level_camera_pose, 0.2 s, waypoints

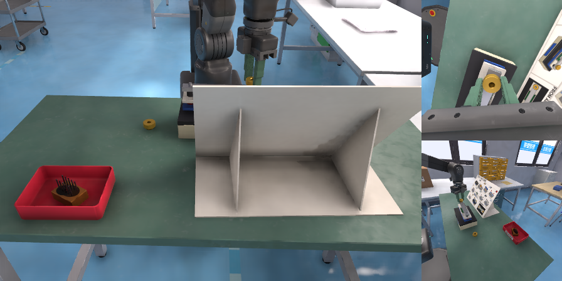R 112 338 742, 0 100 0, 42 0 -91, 32. Base. Camera 485, 1 58 81, 100 -1 0
R528584435500600500542500409032 B500500500

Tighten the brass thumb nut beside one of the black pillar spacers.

R528584435500600500493500400022 B500499500
